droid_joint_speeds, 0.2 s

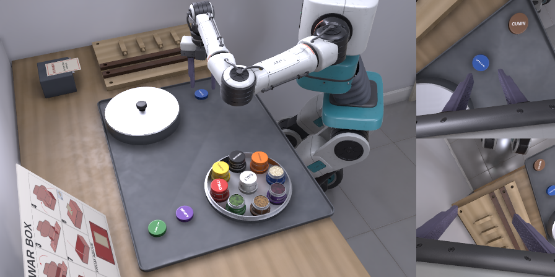R joints 125 17 -107 67 -57 98 -133, 514 -107 253, 0 0 -100, 0 100 0, 128. L joints 85 49 -76 111 90 -101 158, 427 218 72, 0 1 -100, -99 -12 0, 58. Torso joints 266. Base. Camera 100 1378 983, 19 -69 -69, -97 -25 -1

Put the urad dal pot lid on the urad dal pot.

[0.00, 0.00, 0.00, 0.00, 0.00, 0.00, 0.00, 0.00, -0.03, -0.27, -0.04, -0.21, -0.09, 0.03, 0.05, 0.55, 0.000, 0.000, 0.000, 0.00]
